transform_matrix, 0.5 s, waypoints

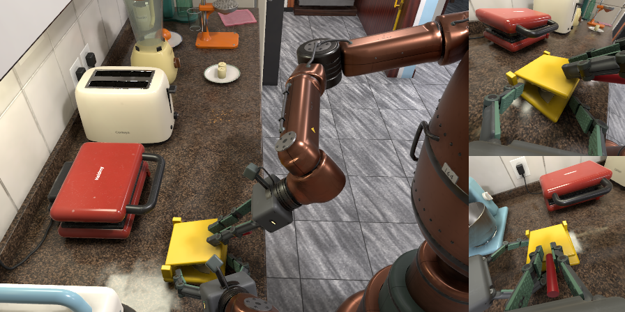R 651 100 96, 74 0 -68, 0 -100 -1, 21. L 677 144 24, 38 -73 -56, -91 -41 -9, 111. Camera 594 617 798, 3 -74 -68, -100 -4 0
right matrix: 0.675 -0.003 0.738 0.651 -0.008 -1.000 0.004 0.100 0.738 -0.008 -0.675 0.096; gripper: 0.021
left matrix: 0.166 -0.908 0.384 0.677 -0.547 -0.409 -0.730 0.144 0.820 -0.089 -0.565 0.024; gripper: 0.111

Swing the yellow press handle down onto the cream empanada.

right matrix: 0.706 -0.002 0.709 0.647 -0.003 -1.000 0.000 0.100 0.709 -0.002 -0.706 0.077; gripper: 0.022
left matrix: 0.180 -0.911 0.372 0.668 -0.541 -0.407 -0.736 0.193 0.822 -0.069 -0.565 0.072; gripper: 0.069
